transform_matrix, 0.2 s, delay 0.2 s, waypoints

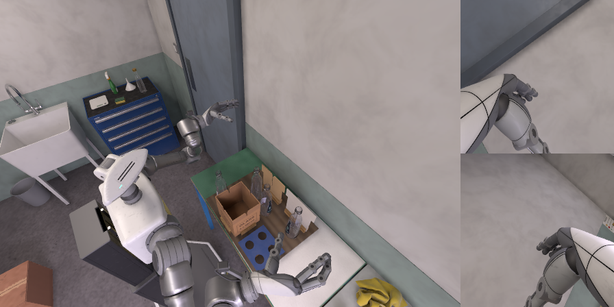R 344 -515 580, 98 21 1, 20 -94 28, 104, tips 9 -10 133, 25 112 135, 7 113 135, -11 113 131. L 603 76 567, 62 -78 7, -78 -62 -7, 104, tips 9 10 133, 25 -112 135, 7 -113 135, -11 -113 131. Base. Camera 126 -576 1135, 38 57 -73, 78 -62 -8
right matrix: -0.065 0.201 0.977 0.344 0.268 -0.940 0.211 -0.515 0.961 0.275 0.007 0.580; gripper: 0.104; thumb: 0.009 -0.010 0.133; index: 0.025 0.112 0.135; middle: 0.007 0.113 0.135; ring: -0.011 0.113 0.131
left matrix: -0.099 -0.778 0.620 0.603 0.011 -0.624 -0.781 0.076 0.995 -0.070 0.071 0.567; gripper: 0.104; thumb: 0.009 0.010 0.133; index: 0.025 -0.112 0.135; middle: 0.007 -0.113 0.135; ring: -0.011 -0.113 0.131
base: 0.000 0.000 0.000

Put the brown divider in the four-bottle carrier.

right matrix: -0.068 0.198 0.978 0.341 0.264 -0.942 0.209 -0.522 0.962 0.272 0.011 0.578
left matrix: -0.102 -0.779 0.619 0.600 0.009 -0.622 -0.783 0.070 0.995 -0.075 0.070 0.569
